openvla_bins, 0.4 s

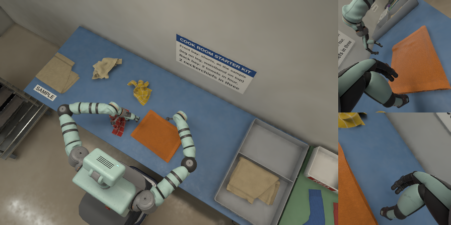R 65 52 1690, -10 55 83, 28 -78 55, 43, tips 13 12 105, 18 67 105, 3 67 105. L -249 54 1660, 3 34 94, -100 -4 4, 43, tips 13 -12 104, 18 -67 105, 3 -68 105. Base. Camera 1707, -2 -34 -94

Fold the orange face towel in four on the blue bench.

88 117 132 145 108 83 137 128 128 128 128 128 128 128 128 128 126 138 134 128 134 143 138 128 128 128 128 128 128 128 128 128 128 128 128
